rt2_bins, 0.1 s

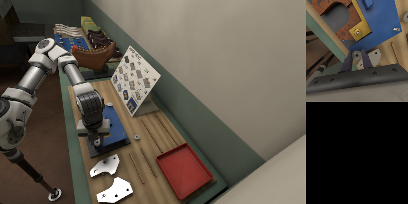R 528 -62 94, 0 0 -100, 97 -25 0, 27. Base. Camera 533 -443 649, 39 65 -65, 91 -40 15

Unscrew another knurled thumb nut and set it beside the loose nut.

0 128 128 128 128 128 128 255 128 128 128
